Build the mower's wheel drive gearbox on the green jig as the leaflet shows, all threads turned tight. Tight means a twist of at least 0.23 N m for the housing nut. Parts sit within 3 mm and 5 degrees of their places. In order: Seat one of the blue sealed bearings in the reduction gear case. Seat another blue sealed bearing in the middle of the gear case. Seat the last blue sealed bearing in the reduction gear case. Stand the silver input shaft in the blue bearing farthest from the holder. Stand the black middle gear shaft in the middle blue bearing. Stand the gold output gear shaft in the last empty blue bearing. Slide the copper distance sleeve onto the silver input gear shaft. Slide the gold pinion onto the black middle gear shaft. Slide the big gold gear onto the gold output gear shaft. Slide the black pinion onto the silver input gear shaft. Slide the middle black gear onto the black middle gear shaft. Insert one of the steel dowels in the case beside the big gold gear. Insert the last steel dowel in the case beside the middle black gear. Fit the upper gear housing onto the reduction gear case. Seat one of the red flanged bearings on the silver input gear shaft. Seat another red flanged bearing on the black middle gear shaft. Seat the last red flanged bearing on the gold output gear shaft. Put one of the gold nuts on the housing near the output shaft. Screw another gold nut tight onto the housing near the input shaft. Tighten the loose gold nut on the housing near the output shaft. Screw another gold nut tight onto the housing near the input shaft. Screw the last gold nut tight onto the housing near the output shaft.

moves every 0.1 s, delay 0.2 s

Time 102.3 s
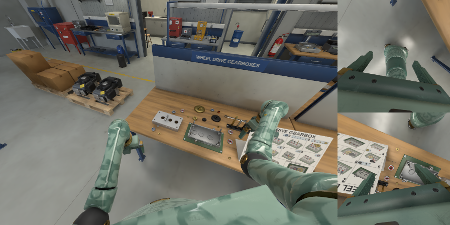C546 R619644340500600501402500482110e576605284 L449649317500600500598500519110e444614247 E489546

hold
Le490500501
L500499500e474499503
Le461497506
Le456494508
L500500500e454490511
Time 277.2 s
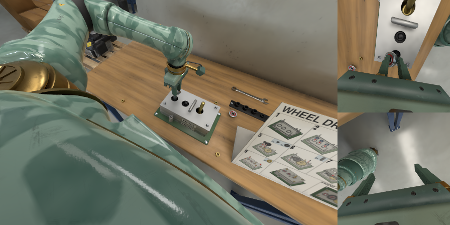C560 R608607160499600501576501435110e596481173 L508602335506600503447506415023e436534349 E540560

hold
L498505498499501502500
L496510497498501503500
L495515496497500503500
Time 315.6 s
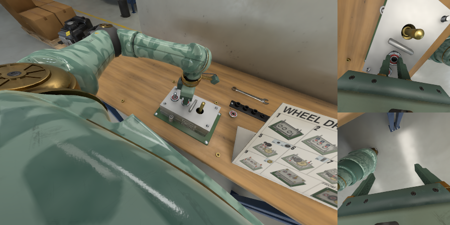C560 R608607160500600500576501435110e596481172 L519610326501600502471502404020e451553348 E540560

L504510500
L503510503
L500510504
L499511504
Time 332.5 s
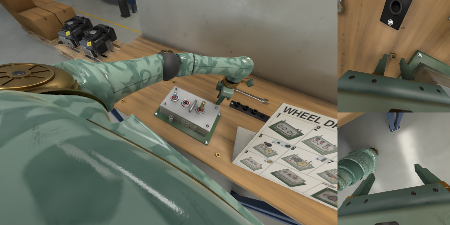C560 R608607160499600500576501435110e596481172 L567630342500600500466500406035e497563330 E540560

L500511500
hold
L500501500500500500500
hold
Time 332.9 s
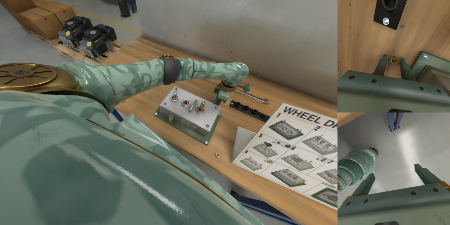C560 R608607160499600500576501435110e596481172 L567636342501600500458500409035e498566328 E540560

L500500500500500500465
hold
hold
hold
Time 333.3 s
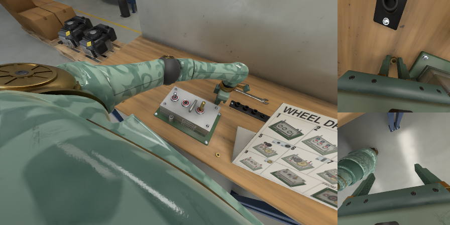C560 R608607160500600500576501435110e596481172 L567636342501600500458500409016e498566328 E540560

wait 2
L499492500
L499482499
L498466497500502500500
L495453491500504500500
L488446479500505500500
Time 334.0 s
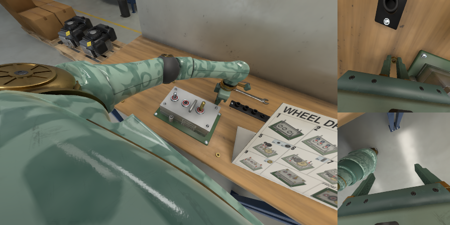C560 R608607160499600500576501435110e596481172 L567632342501600500458501409016e497565329 E540560

L480448466500506501500
L475460458499506501500
L475475457499505501500
L481490466499503501500
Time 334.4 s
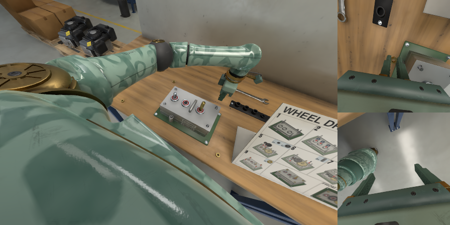C560 R608607160499600500576501435110e596481172 L562610332502600501451502413016e488555339 E540560

L489498479499502501500
L495502490
hold
L499500499
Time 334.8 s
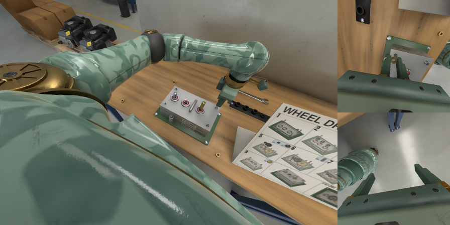C560 R608607160499600500576501435110e596481172 L555606320501600500448501415016e486554340 E540560

hold
hold
L500503501
L500506501
L499508500
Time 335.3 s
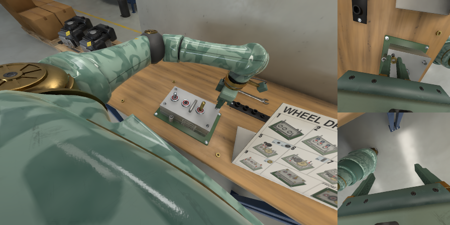C560 R608607160499600500576501435110e596481172 L555606319501600500448500415016e486554340 E540560

L499508500
L500508500
L500507500
L500504499
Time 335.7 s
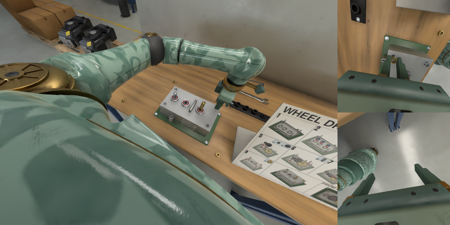C560 R608607160500600500576501435110e596481172 L555609320501600500448500415016e486556340 E540560

hold
hold
hold
hold
